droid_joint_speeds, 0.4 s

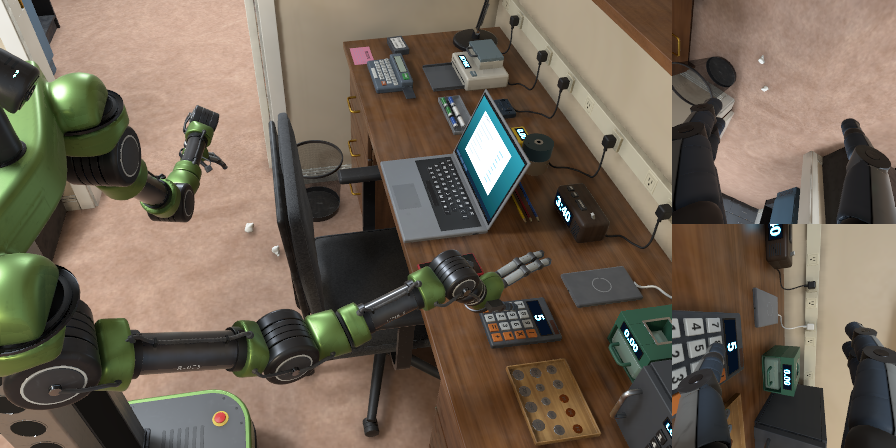R joints -16 53 47 0 -65 0, 912 18 874, 93 26 -27, 26 8 96, 126, tips 0 -76 145, 12 74 147, -12 74 147. L joints 77 28 71 -29 -110 -49, 160 785 646, 6 26 -96, -85 -49 -19, 126, tips 0 75 146, 12 -74 147, -12 -74 147. Torso joints 437. Camera 437 -709 1850, 7 70 -71, 99 -13 -3

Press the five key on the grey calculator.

[0.00, -0.09, 0.60, 0.00, -0.51, 0.00, 0.00, 0.000, 0.004, 0.000, 0.000, 0.000, 0.000, 0.000, 0.000, 0.000, 0.00, 0.00, 0.00, 0.00, 0.00, 0.00, 0.00, 0.000, 0.000, 0.000, 0.000, 0.000, 0.000, 0.000, 0.000, 0.000, 0.000]
